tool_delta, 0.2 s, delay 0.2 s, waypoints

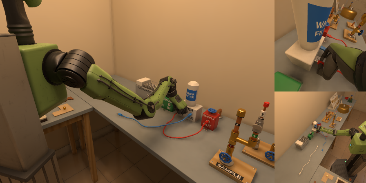R 268 524 871, 6 95 31, 69 18 -70, 2, tips 17 35 107, 18 58 109, 7 45 62, -10 44 55. Base. Camera 567, 0 40 92, 100 0 0

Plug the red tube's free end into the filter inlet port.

R508500502501500501498t506531474i508469471m500500501r500499501
